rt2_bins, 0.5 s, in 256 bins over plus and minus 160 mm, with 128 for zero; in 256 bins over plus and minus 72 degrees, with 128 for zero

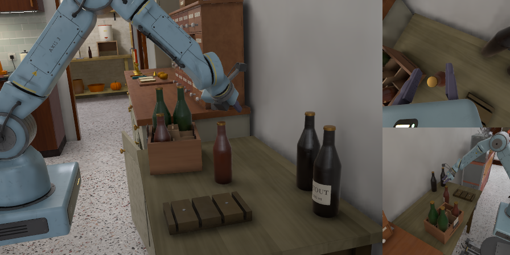R 678 47 242, 59 47 -66, 62 -79 0, 50. Base. Camera 347 -888 467, 19 94 -27, 98 -21 -6

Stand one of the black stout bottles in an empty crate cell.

0 200 71 131 131 125 108 76 128 128 128
